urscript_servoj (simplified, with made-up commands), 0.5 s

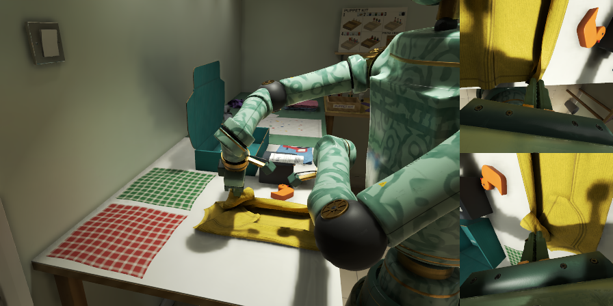R joints 84 12 -92 83 125 -142 -45, 483 -112 857, -5 -45 -89, 14 88 -45, 3. L joints 69 15 -97 123 -147 82 71, 251 -68 824, -12 -40 -91, -23 -88 42, 3. Torso joints 290. Base. Camera 505 646 1266, 0 -93 -37, -100 0 0
right: servoj([1.4595, 0.2178, -1.5984, 1.4548, 2.1789, -2.4714, -0.7831])
right: rq_move(249)
left: servoj([1.2062, 0.2686, -1.6931, 2.1473, -2.5602, 1.4249, 1.2314])
left: rq_move(248)
set_torso([0.290])
set_base([0.000, 0.000, 0.0000])

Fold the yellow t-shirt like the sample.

right: servoj([1.4441, -0.0121, -1.7150, 1.1841, 2.0986, -2.4617, -1.0489])
right: rq_move(248)
left: servoj([1.1038, 0.4148, -1.6542, 2.1675, -2.5150, 1.2269, 1.1491])
left: rq_move(249)
set_base([0.000, 0.000, -0.0001])
